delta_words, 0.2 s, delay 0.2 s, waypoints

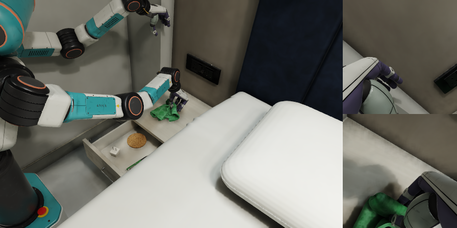R 47 886 993, -26 95 -16, 82 31 49, 4, tips 15 36 123, 21 55 121, 4 55 123, -13 48 120, -28 51 106. L -23 523 1109, 18 97 19, -66 26 -70, 60, tips 15 -10 122, 21 -85 123, 4 -85 123, -12 -86 120, -27 -87 105. Camera 1035, 3 69 73, 100 -4 0

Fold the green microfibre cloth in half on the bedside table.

R right 3 away 2 tipaway 0 close 2t500499498i500507501m500509500r499515502l498511502 L right 0 close 1t500501500i500501500m500500500r500500500l500500500
